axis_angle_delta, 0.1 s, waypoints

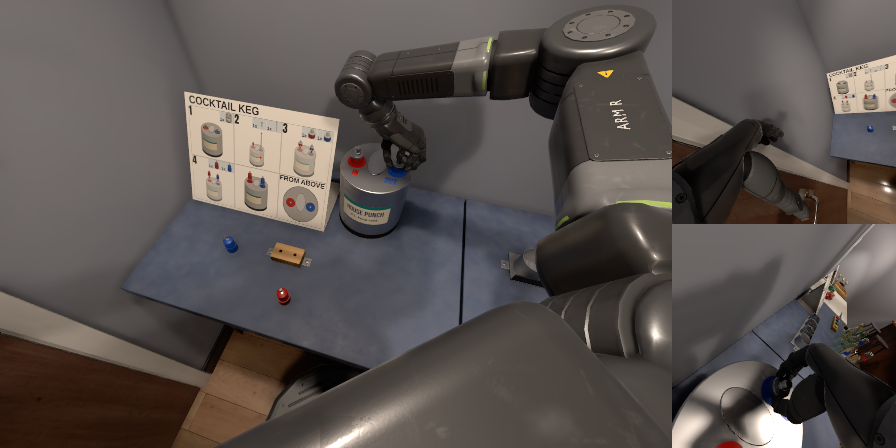R 449 -357 215, 0 -1 -100, -50 -86 1, 23, tips 14 26 124, 24 65 125, 7 64 126, -10 43 56, -22 42 51. L 344 354 612, 0 0 -100, -100 0 0, 96, tips 15 12 123, 21 -106 124, 4 -106 125, -13 -107 122, -28 -104 102. Base. Head -23 54. Camera 58 -28 661, 53 -23 -81, -40 -92 0

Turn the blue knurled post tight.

right position: 0.0 0.0 -0.1; rotation: 0.48 0.42 0.77 0.1; gripper: 0.9; thumb: 0.1 0.2 0.0; index: 0.0 0.0 0.0; middle: 0.0 -0.1 0.0; ring: 0.0 0.0 0.0; little: 0.0 0.0 0.0
left position: 0.0 -0.1 0.0; rotation: -0.97 -0.23 0.07 0.2
base: 0.1 0.0 0.1
